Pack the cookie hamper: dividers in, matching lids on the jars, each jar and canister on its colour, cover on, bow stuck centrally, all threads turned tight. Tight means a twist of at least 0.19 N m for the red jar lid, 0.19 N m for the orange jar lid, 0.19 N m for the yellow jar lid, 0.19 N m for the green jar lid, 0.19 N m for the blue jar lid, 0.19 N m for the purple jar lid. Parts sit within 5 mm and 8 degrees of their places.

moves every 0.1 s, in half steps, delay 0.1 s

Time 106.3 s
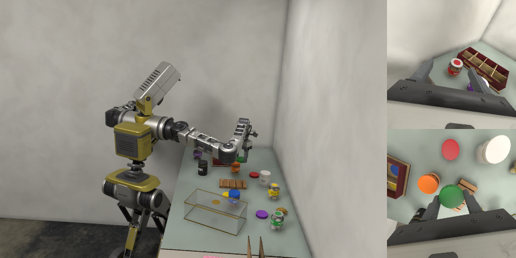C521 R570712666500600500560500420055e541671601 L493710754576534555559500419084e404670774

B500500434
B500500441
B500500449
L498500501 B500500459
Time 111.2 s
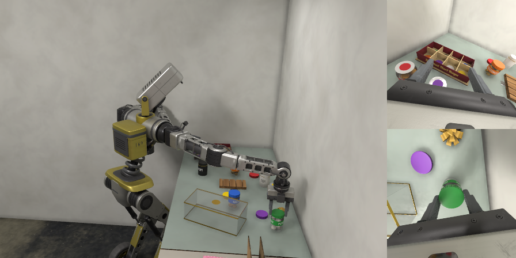C521 R598725560501600500596499471055e528664578 L517710731589534529531500405084e438670777

R500514502500608500500e500504500
R500514502500608500500e500502500
R500514502500610500500
R500514502502610500500
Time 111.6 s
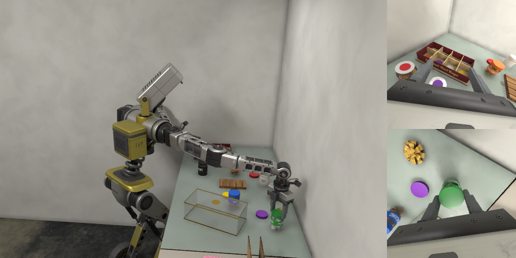C521 R598725560501600500545499411055e528664578 L517710731589534529531500405084e438670777

R500514500502610500500
R500514502500610502500
R500514502502610502500
R500514502502608500500
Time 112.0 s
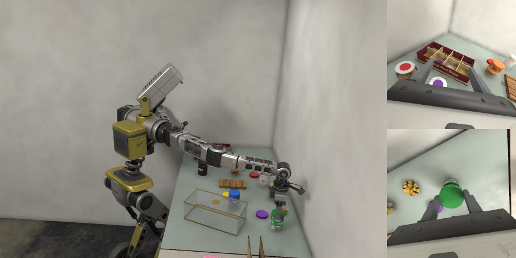C521 R598725560500600499466500406055e528664578 L517710731589534530531500405084e438670777

R500514502500608500500
R500514502500610500500
R500514502502610500500
R500514502502610500500
